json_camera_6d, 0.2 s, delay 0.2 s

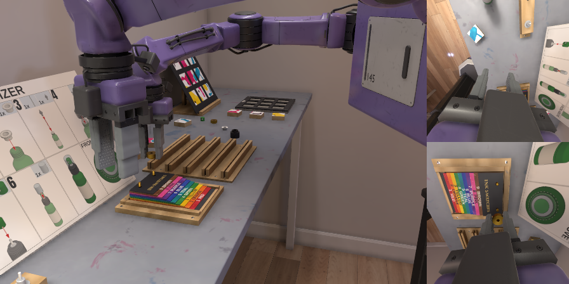R -139 23 926, 1 95 32, -99 -4 14, 24. L -136 30 578, 1 95 32, -77 -20 61, 42. Base. Camera 1273, -1 -95 -32
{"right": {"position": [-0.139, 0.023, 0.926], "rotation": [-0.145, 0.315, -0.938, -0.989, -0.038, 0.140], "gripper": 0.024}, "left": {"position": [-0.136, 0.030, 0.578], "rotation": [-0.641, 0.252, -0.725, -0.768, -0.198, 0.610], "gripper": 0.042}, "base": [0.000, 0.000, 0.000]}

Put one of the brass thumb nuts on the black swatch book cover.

{"right": {"position": [-0.138, 0.035, 0.930], "rotation": [-0.145, 0.314, -0.938, -0.989, -0.038, 0.141], "gripper": 0.000}, "left": {"position": [-0.136, 0.030, 0.578], "rotation": [-0.641, 0.252, -0.725, -0.768, -0.198, 0.610], "gripper": 0.042}, "base": [0.000, 0.000, -0.001]}
